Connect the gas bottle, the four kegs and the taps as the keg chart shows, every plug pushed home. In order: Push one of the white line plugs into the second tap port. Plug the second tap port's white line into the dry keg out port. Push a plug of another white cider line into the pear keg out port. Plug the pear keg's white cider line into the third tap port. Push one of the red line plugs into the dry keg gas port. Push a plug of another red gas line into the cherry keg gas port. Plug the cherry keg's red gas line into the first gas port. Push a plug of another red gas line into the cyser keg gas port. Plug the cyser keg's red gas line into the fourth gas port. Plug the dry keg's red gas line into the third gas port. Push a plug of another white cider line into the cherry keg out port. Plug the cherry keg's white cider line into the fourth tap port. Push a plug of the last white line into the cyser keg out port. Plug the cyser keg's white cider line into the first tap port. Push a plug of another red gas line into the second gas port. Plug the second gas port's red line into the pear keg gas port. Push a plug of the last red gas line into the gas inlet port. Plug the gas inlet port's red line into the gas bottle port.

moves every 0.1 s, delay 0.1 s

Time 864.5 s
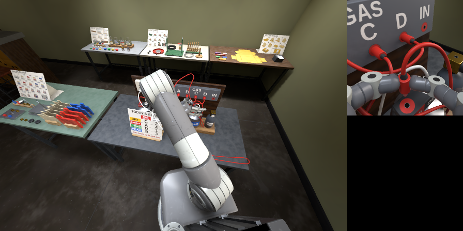C551 R543671418574530560559513420011t500481657i530595676m500515660r470594676e485563330

Ri500499501
Ri500501500r500501500
Rt500507497
hold
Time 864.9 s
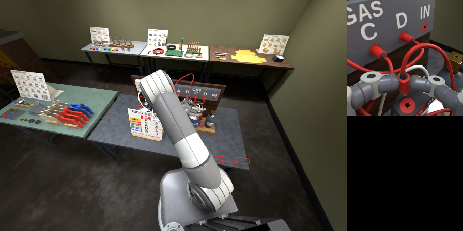C551 R543671418574530560559513420012t500480658i530593677m500515660r470593677e485563330

hold
hold
hold
hold
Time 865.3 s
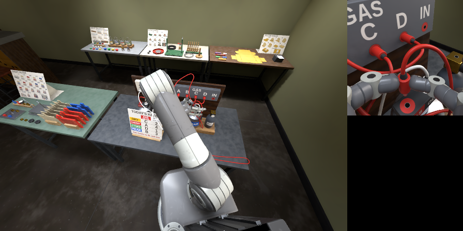C551 R543671418574530560559513420012t500480658i530593677m500515660r470594677e485563330

Ri500501499r500500499
hold
hold
hold
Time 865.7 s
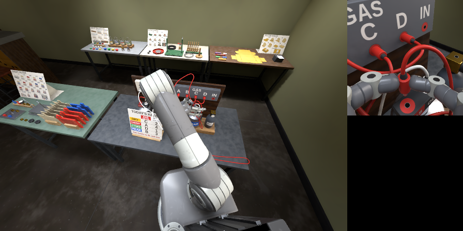C551 R543671418574530560559513420012t500480658i530594676m500515660r470594676e485563330

hold
R500506500498500500500e503502504
R500513500497500499500e502506507
R501515500
R500515500498499500500t500508496m500486493
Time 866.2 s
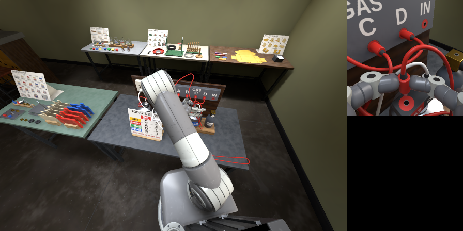C551 R543675418574531559559511420012t500480658i530594676m500515660r470594676e485566332

R499512500t500510495m500484491r500501500
R500508500t500511494m500482490
R500508500t500513493m500480488
R500508501t500514493m500478487
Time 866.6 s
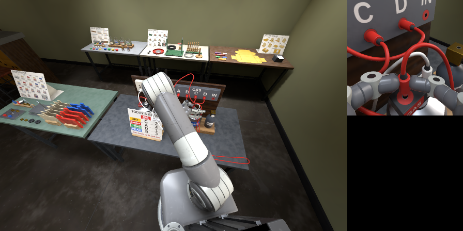C551 R543679418573533559559511420011t500481657i530594676m500515660r470595676e485568334

R500508501t500514492m500477486
R499507501
R499508500
R499508501
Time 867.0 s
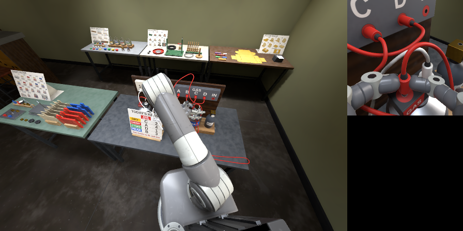C551 R543680418573533560560512421010t500481657i530594676m500515660r470595676e485569335

R499507501
hold
hold
hold
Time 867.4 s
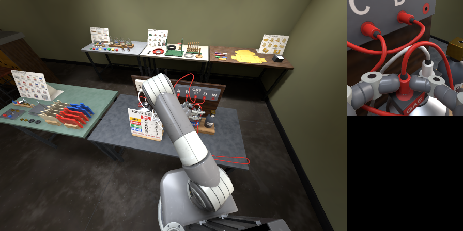C551 R543681418573533560560512421010t500481657i530594676m500515660r470595676e485569335

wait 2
R499507501
R499509501
R499511500
R499513501
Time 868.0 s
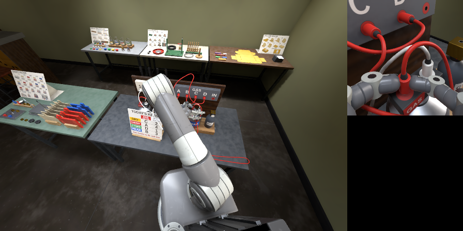C551 R543682418573533560559512421010t500481657i530594676m500515660r470595676e484570336

R499514501
R500515501
R499515501
R499514501
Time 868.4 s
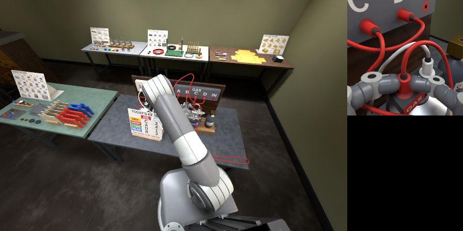C551 R543683418573533560559513421010t500481656i530594676m500514659r470595676e484571337

R500506501
R500502500
R500501501
hold
